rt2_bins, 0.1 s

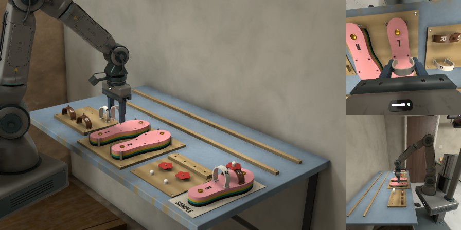R 385 -143 85, 0 1 -100, 21 98 0, 53. Base. Camera -775 -1236 719, 75 55 -37, 60 -80 3

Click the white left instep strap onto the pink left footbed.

0 127 126 124 128 128 128 161 128 128 128
